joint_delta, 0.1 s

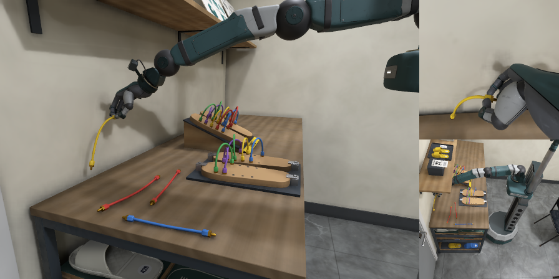R joints -19 86 27 19 46, 846 309 176, 14 51 -85, 96 -28 0, 2, tips 18 34 107, 18 57 108, 6 44 67. Torso joints 784. Base. Camera 219 822 307, 48 -84 -25, -87 -50 1

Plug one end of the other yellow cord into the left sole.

R500499501500500498t499503499i501498499m500500500 B500500500
